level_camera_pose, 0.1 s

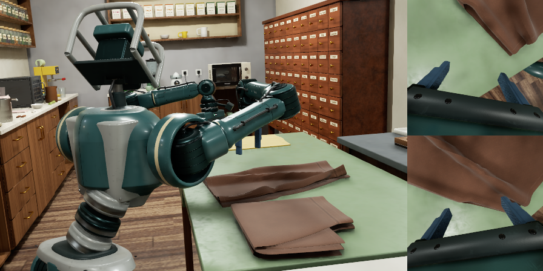R 138 324 1450, -3 100 4, -67 1 -75, 100. L 20 324 1554, 7 99 -8, -68 -1 -73, 98. Base. Camera 1238, -1 18 98, 100 6 0
R535581612497600504433501425100 L505581639507599492432499427098 B500500500

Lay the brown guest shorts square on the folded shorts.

R535581613 B504511475
